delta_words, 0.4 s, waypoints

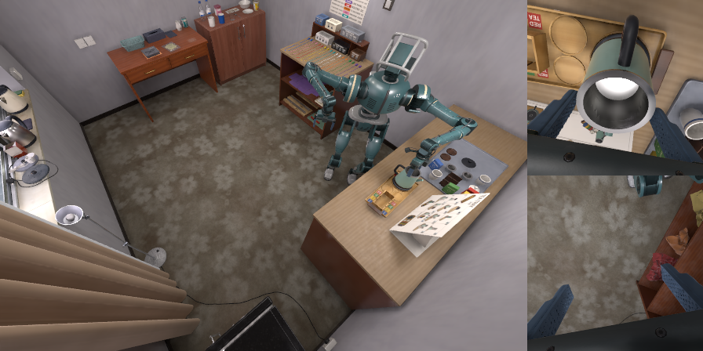R 384 1093 1112, 0 100 0, 95 0 -30, 110. L 905 1140 755, 9 98 -17, 82 2 57, 91. Base. Camera 1298, -2 84 54, 100 3 0

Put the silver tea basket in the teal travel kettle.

R right 0 L right 0 tipaway 0 open 15 B500500500
